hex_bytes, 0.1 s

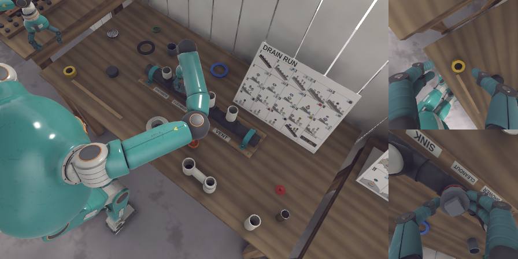R -24 1000 712, -1 100 0, -100 -1 -1, 47, tips 0 -31 144, 12 32 146, -12 33 146. L -642 938 904, 1 100 0, 93 0 37, 71, tips 0 45 145, 12 -44 146, -12 -44 147. Base. Camera 1101, 0 89 45, 100 -1 0

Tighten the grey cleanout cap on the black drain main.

8068038017FA7F4A82BF38008008008008008008008008008008008008008008006E2800800800800800800800800800800800800
